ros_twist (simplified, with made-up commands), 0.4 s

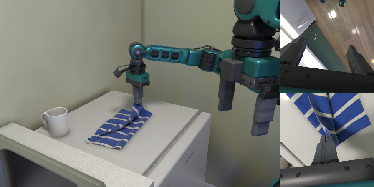R 406 -578 101, 0 1 -100, 41 -91 -1, 2. L 346 -29 288, 0 0 -100, 0 100 0, 94. Camera 650 329 511, -25 -89 -38, -96 28 -1

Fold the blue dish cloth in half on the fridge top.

right_twist: {linear: {x: 0.071, y: -0.158, z: -0.031}, angular: {x: -0.08, y: -0.08, z: -0.32}}
right_gripper: {position: 0.000}
left_twist: {linear: {x: 0.000, y: 0.000, z: 0.000}, angular: {x: 0.00, y: 0.00, z: 0.00}}
left_gripper: {position: 0.094}
